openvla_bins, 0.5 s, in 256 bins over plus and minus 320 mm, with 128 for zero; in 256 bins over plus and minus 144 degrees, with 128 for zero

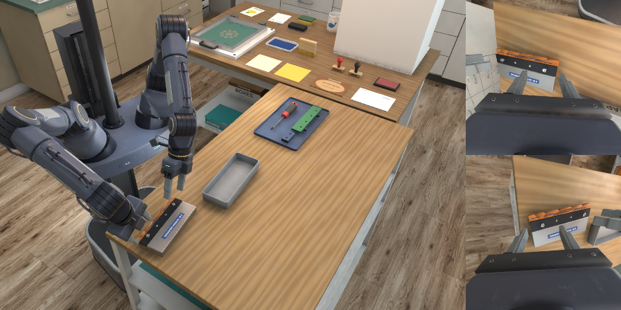R -267 215 1137, 17 47 87, 42 -83 37, 65. L -189 114 1254, -17 91 37, 42 -27 87, 65. Camera 996, 1 -75 -66

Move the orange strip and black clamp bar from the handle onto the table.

129 135 137 128 127 128 150 127 137 134 128 128 128 151
